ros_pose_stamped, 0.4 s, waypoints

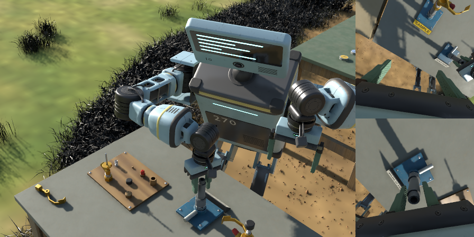R 459 -3 945, 1 0 -100, 81 -59 1, 37. L 460 258 1165, 0 0 -100, 0 -100 0, 110. Base. Camera 1371 334 1914, -74 -35 -58, -43 90 2
right_pose: {position: {x: 0.4589, y: -0.0033, z: 0.9452}, orientation: {x: 0.891, y: 0.453, z: 0.005, w: 0.002}}
right_gripper: {position: 0.0370}
left_pose: {position: {x: 0.4605, y: 0.2580, z: 1.1650}, orientation: {x: 1.000, y: 0.000, z: 0.001, w: 0.000}}
left_gripper: {position: 0.1100}
base: {forward: 0.0000, left: 0.0000, turn_left: 0.000}

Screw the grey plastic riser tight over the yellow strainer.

right_pose: {position: {x: 0.4588, y: -0.0025, z: 0.9444}, orientation: {x: 0.823, y: 0.568, z: 0.004, w: 0.004}}
right_gripper: {position: 0.0000}
left_pose: {position: {x: 0.4606, y: 0.2582, z: 1.1648}, orientation: {x: 1.000, y: 0.000, z: 0.001, w: 0.000}}
base: {forward: -0.0002, left: 0.0000, turn_left: 0.000}
